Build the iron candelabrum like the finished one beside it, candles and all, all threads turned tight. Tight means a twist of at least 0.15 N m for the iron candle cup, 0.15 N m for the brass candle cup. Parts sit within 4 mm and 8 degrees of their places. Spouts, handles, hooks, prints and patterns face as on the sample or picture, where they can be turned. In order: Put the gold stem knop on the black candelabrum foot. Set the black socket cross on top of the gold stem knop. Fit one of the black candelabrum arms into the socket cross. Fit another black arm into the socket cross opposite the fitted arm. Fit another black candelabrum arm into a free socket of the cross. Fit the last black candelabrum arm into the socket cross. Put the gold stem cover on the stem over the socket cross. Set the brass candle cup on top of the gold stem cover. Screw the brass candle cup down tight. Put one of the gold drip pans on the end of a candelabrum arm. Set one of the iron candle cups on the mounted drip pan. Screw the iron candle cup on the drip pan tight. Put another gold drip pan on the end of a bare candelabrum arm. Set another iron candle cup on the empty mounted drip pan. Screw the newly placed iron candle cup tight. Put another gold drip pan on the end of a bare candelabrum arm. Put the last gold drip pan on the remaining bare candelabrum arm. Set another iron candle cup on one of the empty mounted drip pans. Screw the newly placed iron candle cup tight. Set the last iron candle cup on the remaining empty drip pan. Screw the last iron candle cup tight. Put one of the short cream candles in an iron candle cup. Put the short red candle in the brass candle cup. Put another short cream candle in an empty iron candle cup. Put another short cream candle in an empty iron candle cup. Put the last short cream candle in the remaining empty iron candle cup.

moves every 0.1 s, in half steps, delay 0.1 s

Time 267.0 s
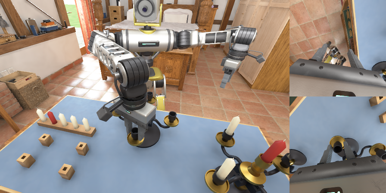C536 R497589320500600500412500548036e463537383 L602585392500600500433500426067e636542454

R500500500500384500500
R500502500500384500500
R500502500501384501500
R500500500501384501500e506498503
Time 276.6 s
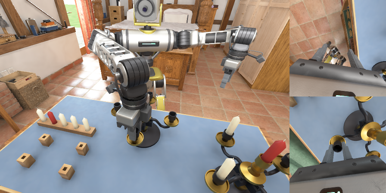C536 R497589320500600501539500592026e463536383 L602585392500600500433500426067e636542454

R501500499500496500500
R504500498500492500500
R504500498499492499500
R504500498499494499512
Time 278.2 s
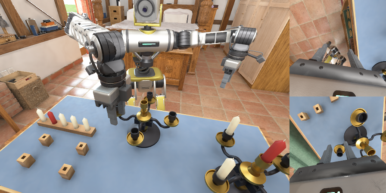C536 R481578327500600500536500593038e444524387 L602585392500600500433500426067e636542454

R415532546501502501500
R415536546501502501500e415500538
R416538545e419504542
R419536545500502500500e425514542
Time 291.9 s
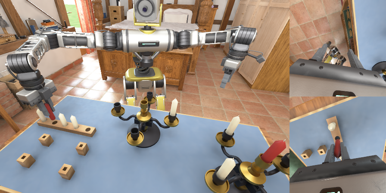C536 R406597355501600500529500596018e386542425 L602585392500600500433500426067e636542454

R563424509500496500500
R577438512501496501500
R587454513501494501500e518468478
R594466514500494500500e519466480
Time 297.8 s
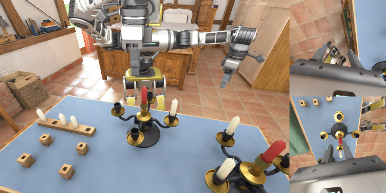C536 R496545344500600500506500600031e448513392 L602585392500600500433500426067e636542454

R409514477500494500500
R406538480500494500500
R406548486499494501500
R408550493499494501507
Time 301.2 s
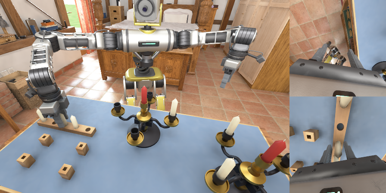C536 R418611352500600500488500599038e390544417 L602585392500600500433500426067e636542454

hold
hold
hold
hold
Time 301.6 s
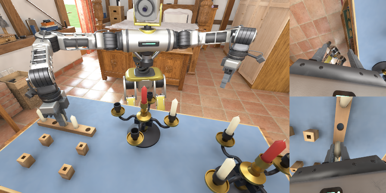C536 R418611352500600500488500599018e390544417 L602585392500600500433500426067e636542454

hold
R500480500
R501458501
R507434504
R514418508500498500500
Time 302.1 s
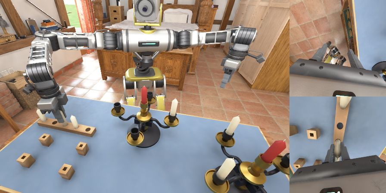C536 R418604352500600500488500599018e389544418 L602585392500600500433500426067e636542454

R536416517500496500500e504472501
R557426529500494500500e506472500
R573442539501492501500e507478496
R581458543503492500500e510476493
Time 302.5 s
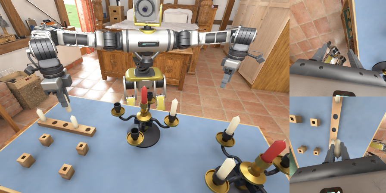C536 R426589356500600499485501599018e390538419 L602585392500600500433500426067e636542454

R588472544501492499500
R590480544500490500500
R593482538500490500500
R596480532501492499500
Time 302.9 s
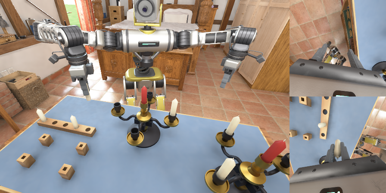C536 R447581368499600499477500597018e393534416 L602585392500600500433500426067e636542454

R598482527501490499500
R600482520500490497500e552462456
R599482511500490497500e562460454
R601482504500490500500e572462453
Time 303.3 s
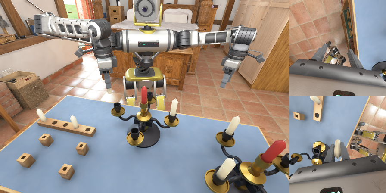C536 R469577374500600500470500595018e403526407 L602584392500600500433500426067e636542454

R602482497500492500500
R602482491499492499500
R600482487500490497500
R597484487501490499500
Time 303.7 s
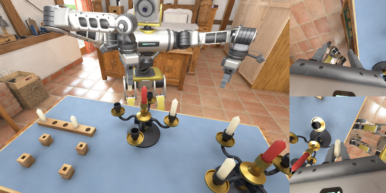C536 R489573374499600500464500593018e421519397 L602585392500600500433500426067e636542454

R587492489500492500500
R572500491499494499500e567490484
R544508494499496499500e541496492
R518512498
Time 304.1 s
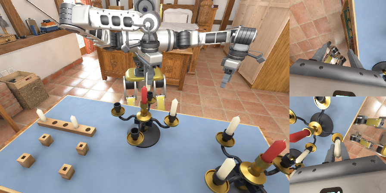C536 R509571372500600500458500591018e439517391 L602585392500600500433500426067e636542454

R504510498
hold
hold
R500500500
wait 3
R499508501
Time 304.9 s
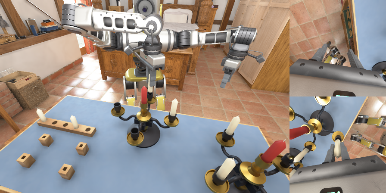C536 R511573372500600500458500591018e441517391 L602585392500600500433500426067e636542454

R499516501
R499522499
R500526500500498500500
R500528500
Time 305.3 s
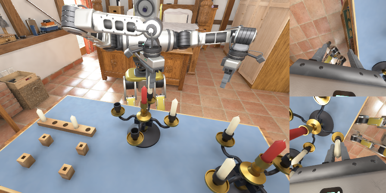C536 R510576372500600500458500591018e441519390 L602585392500600500433500426067e636542454

R499530499
R499530499
R499528499
R499520499
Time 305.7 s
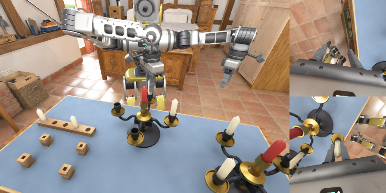C536 R511581372500600500457500590018e441521389 L602585392500600500433500426067e636542454

hold
R500506497
R500500497
R499498499
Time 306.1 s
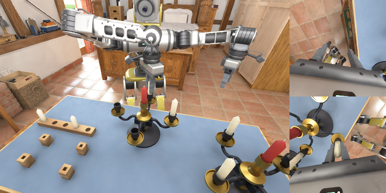C536 R511581372500600500457500590018e441521389 L602585392500600500433500426067e636542454

R500500500499500501500
hold
hold
R499500499500500500513
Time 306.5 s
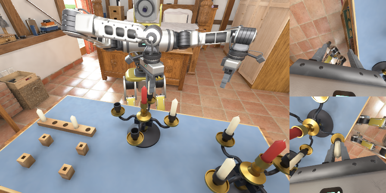C536 R511581372500600500457500590018e441521389 L602585392500600500433500426067e636542454

hold
R500500500
hold
R500496500
R500480500
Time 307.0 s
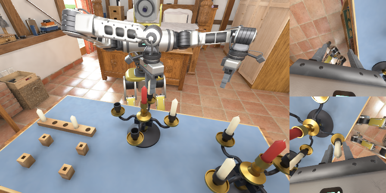C536 R510581372500600500457500590031e441521389 L602585392500600500433500426067e636542454

R500458500
R497432497e502470516
R493412493e502464518
R483404489e498466520
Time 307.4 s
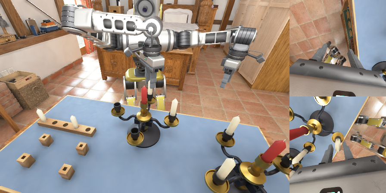C536 R510572371500600500457500590031e441517391 L602585392500600500433500426067e636542454

R470410480e492472520
R451436468
R436468457
R426506450
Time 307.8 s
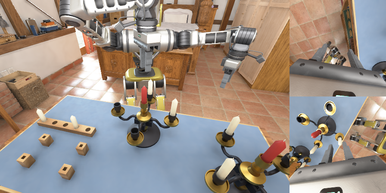C536 R503553367500600500457500590031e438512395 L602585392500600500433500426067e636542454

R422536449500500500507
R419550454
R417554463e446528507
R416556473
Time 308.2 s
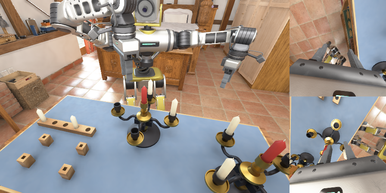C536 R489557357500600500457500590038e428518394 L602585392500600500433500426067e636542454

R413556479
R412558483
R412556488
R412554494
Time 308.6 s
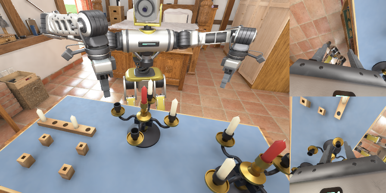C536 R470570350500600500457500590038e414526398 L602585392500600500433500426067e636542454

R411554498e450526533
R409554500
R412552503
R421548505
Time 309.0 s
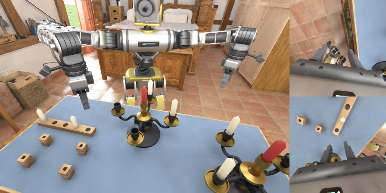C536 R447584348500600500457500590038e402533405 L602585392500600500433500426067e636542454

R434540506
R455526504
R475514501
R489506500
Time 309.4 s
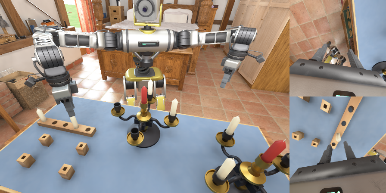C536 R433593349500600500457500590038e395538411 L602585392500600500433500426067e636542454

hold
hold
hold
hold
R500514500
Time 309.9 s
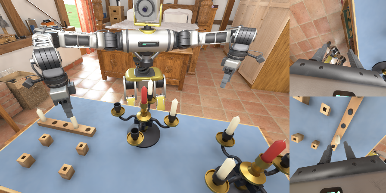C536 R431593349500600500457500590038e395539411 L602585392500600500433500426067e636542454

R500530500
R500546500
R500554500
R500554500e501510496
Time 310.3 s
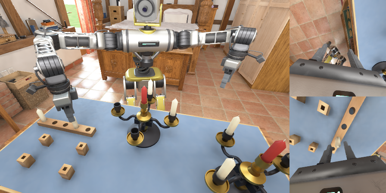C536 R431601349500600500457500590038e394541411 L602585392500600500433500426067e636542454

R500548500
R501532501500500500500
R501520501
R500510500
